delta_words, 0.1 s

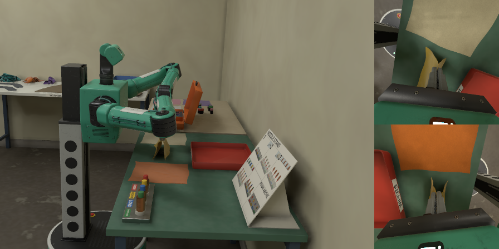R -101 588 1896, 0 100 0, -98 0 -20, 2. L -106 588 2110, 0 100 0, 98 -1 20, 2. Base. Camera 713, 1 26 97, 100 -5 0

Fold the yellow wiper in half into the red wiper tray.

R up 17 tipaway 0 close 1 L up 17 tipaway 0 close 2 B500500500
